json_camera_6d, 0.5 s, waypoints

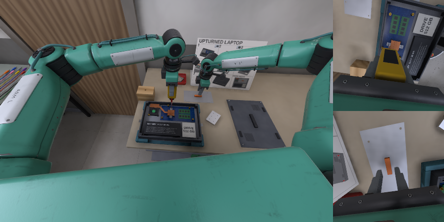R 219 -129 732, 0 56 83, -6 83 -56, 29. L 26 -103 541, 2 57 82, -6 82 -57, 42. Base. Camera 573, 0 -57 -82
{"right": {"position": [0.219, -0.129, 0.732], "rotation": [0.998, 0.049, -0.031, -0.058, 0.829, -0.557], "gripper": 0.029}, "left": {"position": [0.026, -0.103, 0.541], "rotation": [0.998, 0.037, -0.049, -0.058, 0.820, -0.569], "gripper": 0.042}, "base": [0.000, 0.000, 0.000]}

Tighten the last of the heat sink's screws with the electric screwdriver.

{"right": {"position": [0.219, -0.129, 0.732], "rotation": [0.998, 0.050, -0.030, -0.058, 0.827, -0.559], "gripper": 0.029}, "left": {"position": [0.025, -0.098, 0.548], "rotation": [0.998, 0.036, -0.051, -0.058, 0.821, -0.568], "gripper": 0.032}, "base": [0.000, 0.000, 0.000]}
